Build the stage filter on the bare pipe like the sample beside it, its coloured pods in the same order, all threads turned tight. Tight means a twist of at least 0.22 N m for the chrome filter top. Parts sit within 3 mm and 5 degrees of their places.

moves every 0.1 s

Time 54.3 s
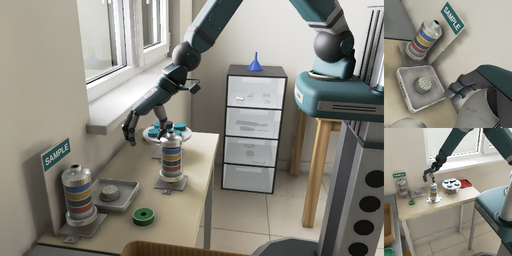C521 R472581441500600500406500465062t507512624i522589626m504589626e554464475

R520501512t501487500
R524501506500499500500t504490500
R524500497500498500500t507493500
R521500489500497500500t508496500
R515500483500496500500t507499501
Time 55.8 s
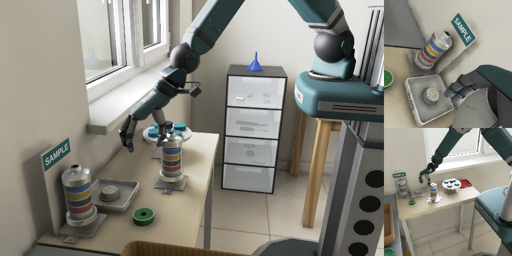C521 R471581433500600500408500461057t517516624i522589626m504589626e553466472

R499501525500504501500t490492500
R507501524500503501500t493489500
R514502521500502500500t497486500
R519502515t502486500
R523502509t505487500
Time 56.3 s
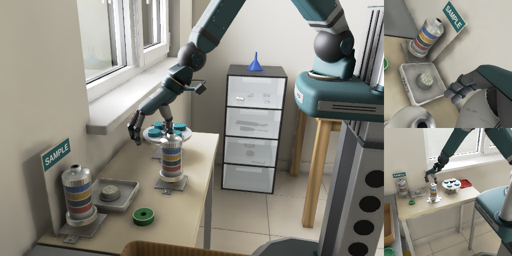C521 R476582442500600500406500465068t505505623i522589626m504589626e555463476

R523501501500499500500t507491500
R522500493500497500500t509495500
R517500485500496500500t509499500
R512500480500495499500t507502501
R504501477500495499500t502505501
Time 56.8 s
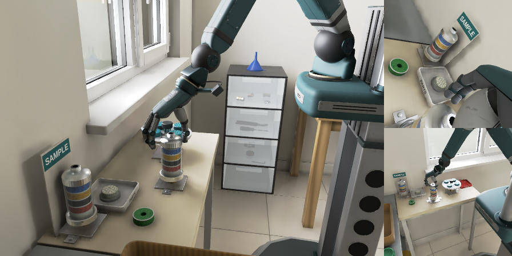C521 R485582436500600500409500459074t517499624i522589626m504589626e559460474

R497500476500496500500t499506501
R490500479
R483500484500499500500t498507501
R478500492500500500500t497508500
R476500500500502500500t495509500
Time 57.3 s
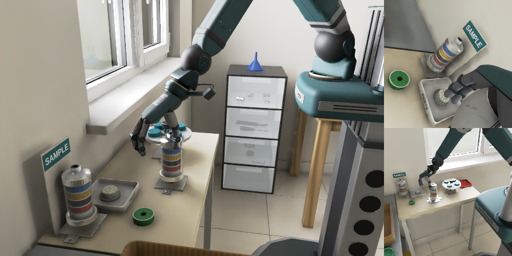C521 R478582428500600500410500457070t523504625i522589626m504589626e556464470

R477500509500503500500t491508500
R481501516500503501500
R488501521500504501500t486498500
R497501525500504500500t489493499
R505501525500503500500t492489499
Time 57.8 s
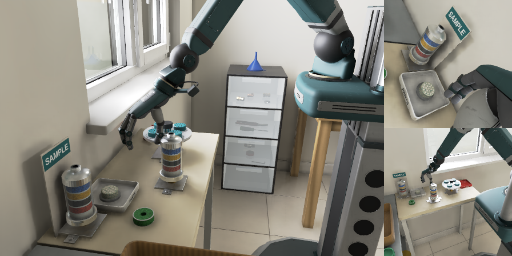C521 R470582437500600500407500463058t510516624i522589626m504589626e553466473

R512501523500503500500t496487499
R518501517t500486500
R522501511500500500500t504487500
R523501503500499500500t506490500
R522500495500497500500t509494500
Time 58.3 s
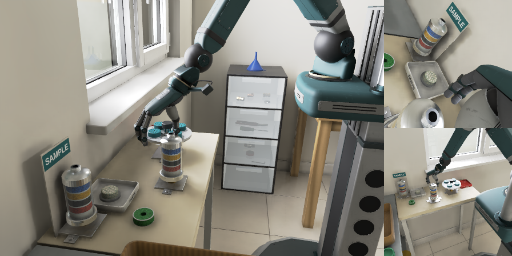C521 R480582442500600500407499464074t509500623i522589626m504589626e557461476

R518500487500496500500t509498500
R513500481500495500500t507501500
R507501478500495499500t503505501
R500501476500496499500t501506501
R492500479500497500500t500507501
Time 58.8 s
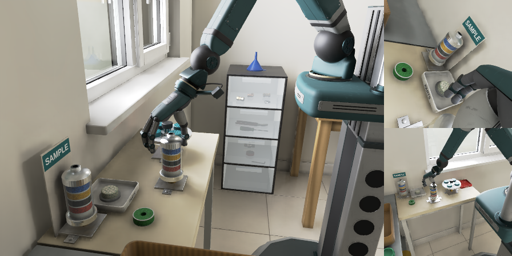C521 R484582432500600500410500457074t516500624i522589626m504589626e559461472

R485499483
R480500489501498501500t499508501
R477500494503496502500t496509500
R479500502505495503500t492508500
R482500510505494503500
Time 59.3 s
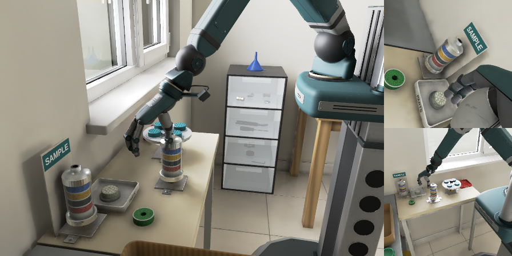C521 R474582428497600504413500451061t523513624i522589626m504589626e555466470

R488501517506494503500t488499500
R496501520506494503500t488494500
R505501521505494504500t491489500
R513501520505494504500t494486499
R519502516505493504500t499485499
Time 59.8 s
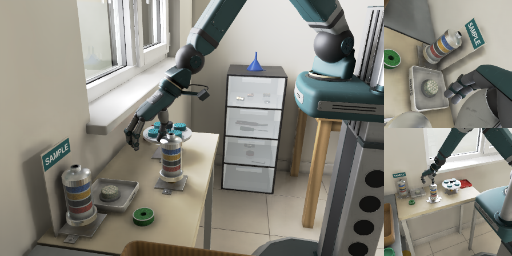C521 R474582438490599513418499443061t506512624i522589626m504589626e554464473

R524501510506491504500t503485499
R527501502506489504500t506488500
R528501494505488504500t508492500
R521501492504490504500t508497501
R510500495t506501501
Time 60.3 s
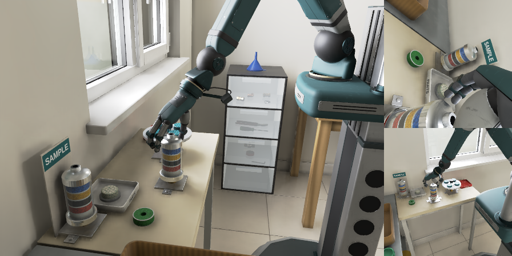C521 R485582437480596519430499429076t514498624i522589626m504589626e560460473

Rt503506501
Rt501507501
hold
Rt500505500
R500500501t500501500i500497500m500495500
R503499503t499500500
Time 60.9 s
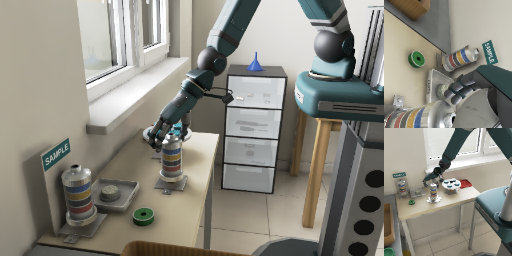C521 R486582437480596519430500429070t515502624i522587626m504586626e560460473

R507497505i500497500m500495500
R506498505i500497500m500495500
Ri500496500m500495500
Rm500495500
R500500500i500496500m500500499
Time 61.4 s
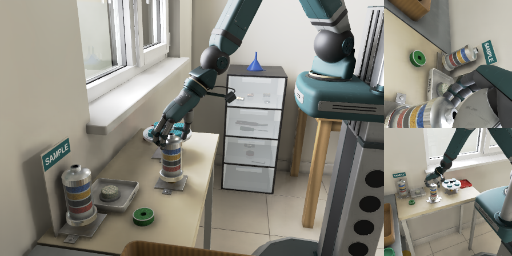C521 R487582439480596519430500429065t515502624i521582626m504581626e562458473

Rt501500500i500496500m500501500
R500500501500501499500i500495500
R499500501498504498500t501503500i500499499m500499500
R499500501496507496500t500512500i499493499m500495499
R498499502494511495500t501522499i499487498m500492498
R498499503492514494500t501528497i499482497m500490498
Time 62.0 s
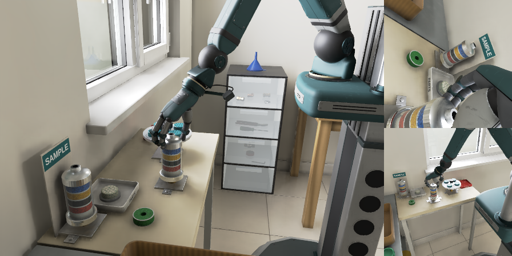C521 R487582439486598516424500436053t515511625i522579625m504580625e561458474

R498499504491515494500i499483497
R498499505491515494500t501526495i499477495m500485497
R498499505491516494500
R498499506491516495500t501526495
R499499507490516496500m500487498
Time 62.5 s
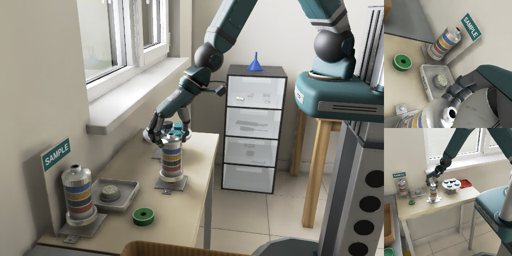C521 R487582439499600502409500458051t517512625i522577625m504578625e560459475

R500499507490516496500
R500499507490516497500
R501499507489516497500
R501499508489516498500
R501499509489515498500
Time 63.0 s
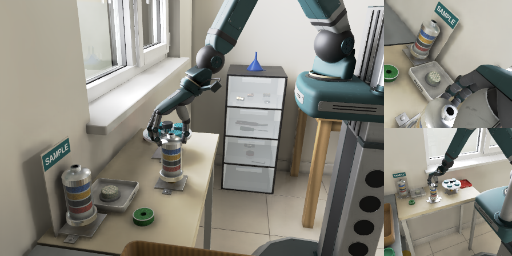C521 R487582439502599483401499484050t514513624i524577626m504578625e560458476

R501499509491513499500
R501499508493510499500
R501499508495506499500t505526495m501486497
R501499508498504500500
R501499507499502500500t508526495
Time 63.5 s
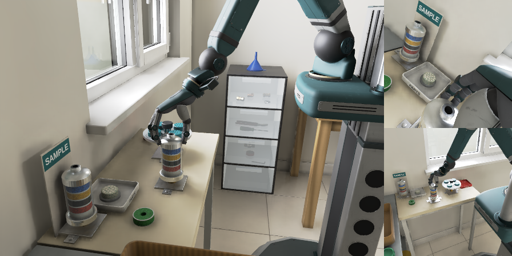C521 R487582440501596473400500497050t512513624i524578626m504579625e560458477

hold
Rt506520498i497483497m500489498
R501499504t502507500i498494500m500496500
R502499501500500500500t499499500i500501500m500501500
R501499501t500497500i500503500m500503500
R501500501t500495500i500505500m500504500
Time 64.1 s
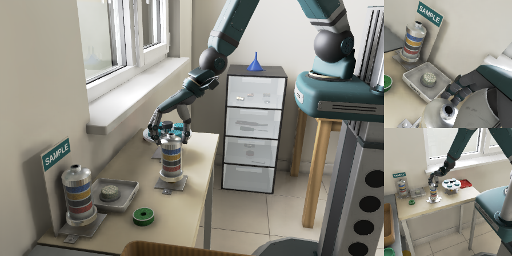C521 R487582440501596473400500496055t512511624i525580626m504581626e560458476

Rt502485499i499516499m500515499
R500499500t502489500i497516499
R500492500t502493500i497510499m500509499
R501484500i498501500m500502500
R503472502t501500500
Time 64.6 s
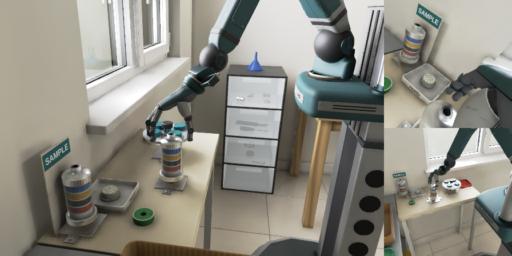C521 R487579439501596473400500496082t514499624i522596625m504595625e562457477

R507462504502498500500
R516458508505495501500
R526461511507492501500i499500500
R529467512507491501500
R528474511507491501500
